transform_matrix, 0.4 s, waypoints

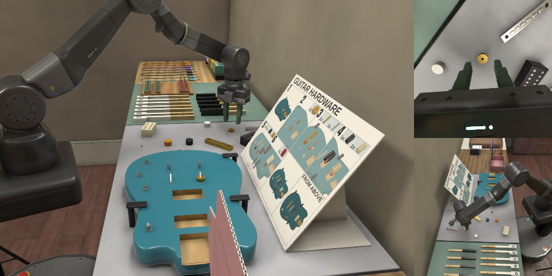R 723 32 850, 0 0 -100, 54 -84 0, 40. Camera 149 -920 1303, 40 81 -43, 90 -44 2
matrix: 0.840 0.543 0.000 0.723 0.543 -0.840 -0.004 0.032 -0.002 0.003 -1.000 0.850; gripper: 0.040

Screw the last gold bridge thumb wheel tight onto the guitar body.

matrix: 0.840 0.543 0.000 0.722 0.543 -0.840 -0.004 0.031 -0.002 0.003 -1.000 0.820
